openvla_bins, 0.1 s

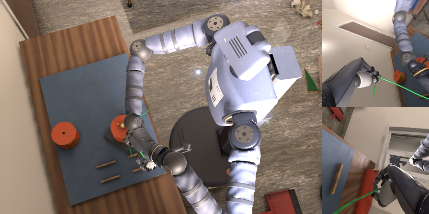R -73 272 1426, -30 92 25, 93 34 -13, 0, tips 17 40 106, 19 50 107, 7 45 63, -10 43 56, -22 42 51. L -112 125 1204, -63 25 74, 41 91 4, 0, tips 16 -44 125, 24 -51 126, 7 -48 126, -10 -43 56, -22 -42 51. Base. Camera 2355, 1 -36 -93

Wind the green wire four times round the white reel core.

141 117 134 121 124 120 0 128 128 128 128 128 128 128 128 128 128 128 128 128 128 128 138 126 132 128 128 128 19 127 146 130 129 113 130 129 113 129 128 130 130 128 128 129 128 128 128
